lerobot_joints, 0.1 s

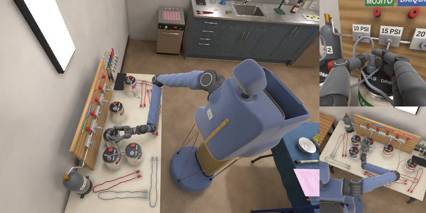R joints 34 48 -86 109 73 -31 119, 802 -276 239, 100 -7 3, -7 -100 3, 9, tips 0 -18 176, 15 11 177, -15 16 178. Torso joints 817. Base. Camera 657 349 1460, -21 -53 -82, -95 29 6
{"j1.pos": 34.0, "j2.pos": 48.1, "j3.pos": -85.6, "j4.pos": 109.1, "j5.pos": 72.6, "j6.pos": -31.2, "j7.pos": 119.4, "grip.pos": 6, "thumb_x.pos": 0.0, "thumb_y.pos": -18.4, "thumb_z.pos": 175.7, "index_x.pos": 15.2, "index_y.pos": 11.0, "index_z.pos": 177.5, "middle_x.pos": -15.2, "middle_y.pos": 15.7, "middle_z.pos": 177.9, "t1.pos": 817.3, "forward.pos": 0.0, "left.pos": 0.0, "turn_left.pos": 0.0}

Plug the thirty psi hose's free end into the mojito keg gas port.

{"j1.pos": 32.4, "j2.pos": 47.7, "j3.pos": -83.9, "j4.pos": 108.2, "j5.pos": 71.3, "j6.pos": -30.6, "j7.pos": 120.1, "grip.pos": 0, "thumb_x.pos": 0.0, "thumb_y.pos": 5.1, "thumb_z.pos": 164.6, "index_x.pos": 15.2, "index_y.pos": -7.0, "index_z.pos": 168.8, "middle_x.pos": -15.2, "middle_y.pos": -3.7, "middle_z.pos": 169.9, "t1.pos": 815.8, "forward.pos": -0.1, "left.pos": 0.0, "turn_left.pos": 0.0}
